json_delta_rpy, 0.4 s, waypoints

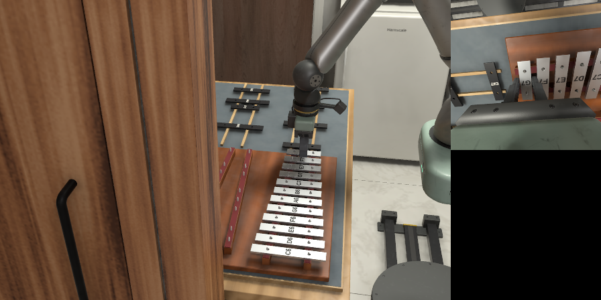R 459 180 917, 0 0 -100, -2 100 0, 27. Base. Camera 351 1443 1714, 21 -82 -53, -97 -23 -3

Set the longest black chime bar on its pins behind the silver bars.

{"arm": {"position": {"x": 3.6, "y": -2.8, "z": 18.9}, "grip": 0.35}, "base": {"forward": 0.0, "left": 0.1, "turn_left": 0.0}}
